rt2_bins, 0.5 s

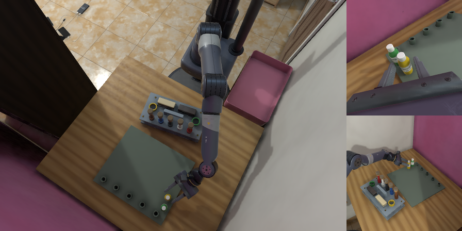R 825 167 69, 75 -43 -51, -49 -87 1, 46. Base. Camera 824 169 1116, -31 -14 -94, -44 90 1

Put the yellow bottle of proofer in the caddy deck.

0 137 123 119 129 127 128 147 128 128 128
